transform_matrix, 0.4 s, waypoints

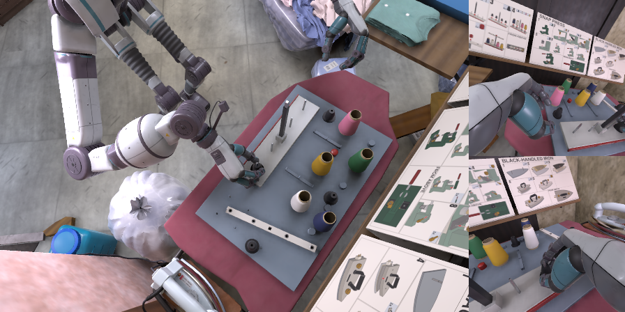R 788 -188 859, 40 49 -77, 79 -61 2, 19, tips 21 35 153, 34 74 155, 9 76 154. L 763 214 940, 12 -74 -66, -99 -16 0, 38, tips 21 -29 153, 33 -87 155, 9 -87 154. Base. Camera 978 -395 1736, -28 20 -94, 74 67 -8
right matrix: 0.461 0.794 0.397 0.788 0.621 -0.608 0.494 -0.188 0.634 0.019 -0.773 0.859; gripper: 0.019; thumb: 0.021 0.035 0.153; index: 0.034 0.074 0.155; middle: 0.009 0.076 0.154
left matrix: 0.102 -0.988 0.117 0.763 -0.655 -0.155 -0.740 0.214 0.749 -0.001 -0.663 0.940; gripper: 0.038; thumb: 0.021 -0.029 0.153; index: 0.033 -0.087 0.155; middle: 0.009 -0.087 0.154
base: 0.000 0.000 0.000

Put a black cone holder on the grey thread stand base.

right matrix: 0.461 0.794 0.397 0.788 0.622 -0.608 0.494 -0.187 0.633 0.019 -0.774 0.859; gripper: 0.029; thumb: 0.021 0.029 0.153; index: 0.034 0.081 0.155; middle: 0.009 0.084 0.154
left matrix: 0.102 -0.988 0.117 0.764 -0.655 -0.155 -0.740 0.214 0.749 -0.001 -0.663 0.940
